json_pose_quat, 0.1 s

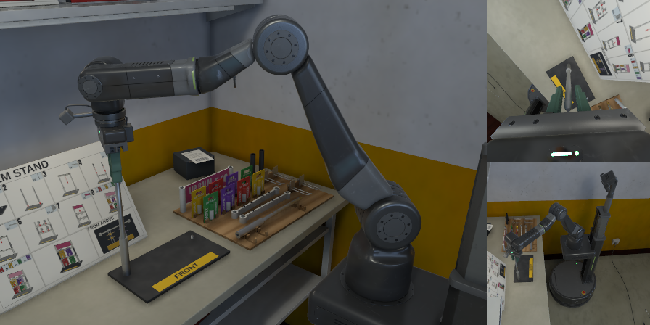R 580 310 282, 0 0 -100, 88 -48 0, 23. Base. Camera -225 885 708, 56 -73 -38, -79 -61 1
{"arm": {"position": [0.580, 0.310, 0.282], "rotation": [0.000, 0.859, 0.511, -0.001], "gripper": 0.023}, "base": [0.000, 0.000, 0.000]}

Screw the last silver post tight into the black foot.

{"arm": {"position": [0.580, 0.310, 0.287], "rotation": [0.000, 0.859, 0.511, 0.000]}}
